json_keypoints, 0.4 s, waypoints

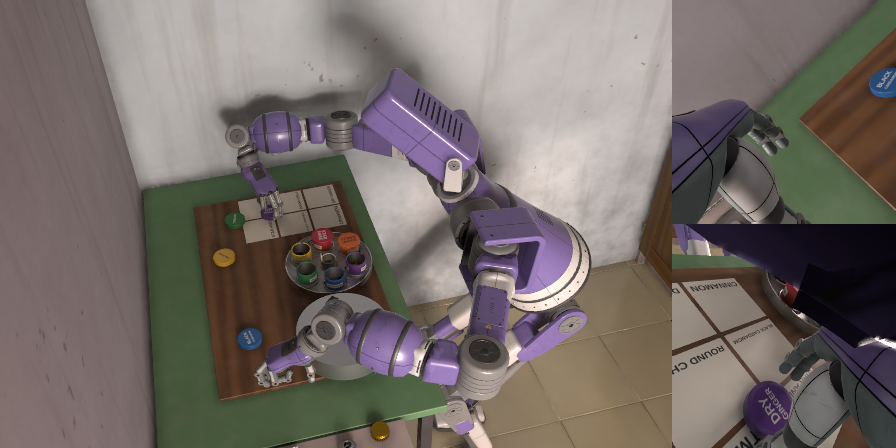R 534 -365 39, 0 0 -100, -42 91 0, 73, tips 15 3 124, 23 91 125, 6 91 126, -10 40 66. L 559 301 116, 0 0 -100, -99 17 0, 79, tips 15 1 125, 24 -93 126, 6 -94 126, -10 -40 66. Base. Camera 572 1262 1396, -10 -74 -67, -98 18 -5
{"right": {"points": [533.4, -364.7, 159.2, 553.2, -406.7, 39.1, 513.8, -322.3, 39.3], "thumb": [14.8, 2.8, 124.5], "index": [23.2, 90.5, 125.3], "middle": [5.9, 91.5, 125.5], "ring": [-10.3, 40.2, 65.8]}, "left": {"points": [559.8, 301.6, 236.4, 510.5, 309.9, 116.6, 608.2, 292.9, 116.3], "thumb": [14.6, 0.5, 124.6], "index": [24.0, -93.2, 125.5], "middle": [6.2, -94.0, 125.7], "ring": [-10.2, -40.1, 65.9]}, "base": [0.0, 0.0, 0.000]}

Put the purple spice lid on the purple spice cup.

{"right": {"points": [531.8, -365.6, 143.8, 545.5, -394.7, 23.8, 518.2, -336.0, 23.9], "thumb": [15.3, 15.0, 124.4], "index": [23.9, 76.9, 125.3], "middle": [5.9, 78.1, 125.1], "ring": [-10.3, 40.6, 65.2]}, "left": {"points": [559.8, 301.6, 236.4, 510.4, 309.9, 116.6, 608.2, 292.9, 116.2], "thumb": [14.7, 1.0, 124.6], "index": [24.0, -93.4, 125.5], "middle": [6.1, -94.1, 125.8], "ring": [-10.2, -40.0, 65.5]}, "base": [-0.1, -0.1, 0.000]}
